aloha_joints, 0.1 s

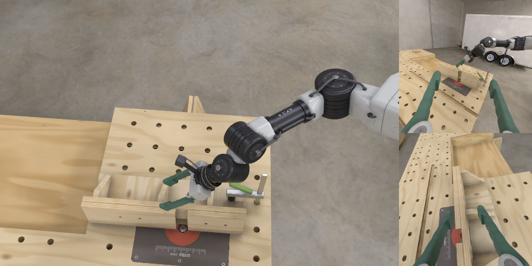R joints 92 35 -79 77 -46 -37 -69, 803 -288 180, 68 0 -73, 0 -100 1, 62. L joints 34 40 -12 128 -46 -4 -123, 519 117 345, 48 -86 -14, -87 -48 -3, 124. Torso joints 521. Camera 676 249 1340, 4 -55 -84, -100 -8 1
[0.598, 0.699, -0.207, 2.228, -0.802, -0.077, -2.155, 1.00, 1.614, 0.615, -1.379, 1.342, -0.799, -0.653, -1.211, 0.50, 0.521]

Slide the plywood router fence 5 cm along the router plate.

[0.598, 0.699, -0.206, 2.227, -0.801, -0.075, -2.157, 1.00, 1.590, 0.555, -1.441, 1.234, -0.544, -0.654, -1.349, 0.50, 0.521]
